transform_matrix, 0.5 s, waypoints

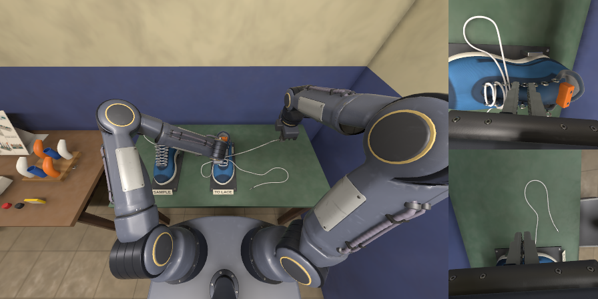R 460 -248 312, 13 -10 -99, -99 3 -14, 3. L 492 27 151, 51 0 -86, 86 0 51, 13. Base. Head 0 54. Camera 46 0 803, 59 0 -81, 0 -100 0
right matrix: -0.043 -0.990 0.132 0.460 -0.994 0.030 -0.104 -0.248 0.099 -0.136 -0.986 0.312; gripper: 0.003
left matrix: 0.002 0.859 0.512 0.492 1.000 -0.003 0.001 0.027 0.003 0.512 -0.859 0.151; gripper: 0.013
base: 0.000 0.000 0.000
head: 0.000 0.942

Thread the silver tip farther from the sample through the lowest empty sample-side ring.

right matrix: -0.092 -0.996 -0.014 0.444 -0.945 0.092 -0.314 -0.349 0.314 -0.016 -0.949 0.409; gripper: 0.000
left matrix: 0.002 0.859 0.512 0.492 1.000 -0.003 0.000 0.027 0.001 0.512 -0.859 0.151
